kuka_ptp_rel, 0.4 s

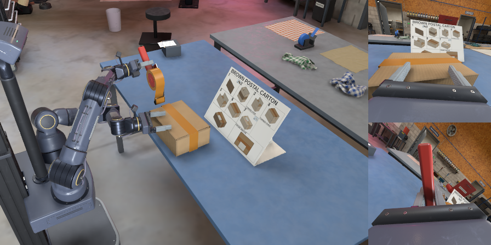R joints -44 56 12 68 59 -61 -118, 626 188 250, 100 3 0, 2 -69 72, 22. L joints 6 102 89 107 -5 -89 -113, 552 -122 115, 97 -23 -4, -23 -97 0, 100. Torso joints 335. Base. Camera -16 -1264 1083, 40 68 -61, 87 -50 1

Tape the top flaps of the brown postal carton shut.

R: PTP_REL {A1 0.12, A2 -0.08, A3 -0.01, A4 0.22, A5 -0.13, A6 0.03, A7 0.17}
R: GRIP(0.0)
L: GRIP(100.1)
